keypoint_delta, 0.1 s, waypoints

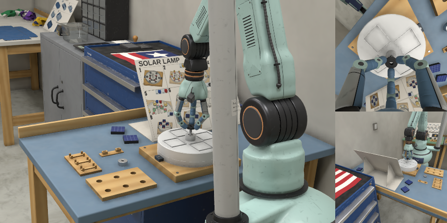R 98 528 1357, 0 100 0, -79 1 61, 26, tips 0 -20 146, 18 11 146, -18 11 146. Base. Camera 655, 1 34 94, 100 -4 0

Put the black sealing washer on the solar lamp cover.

R500508499488500510512500492t500504498i495496498m504498498 B501500500
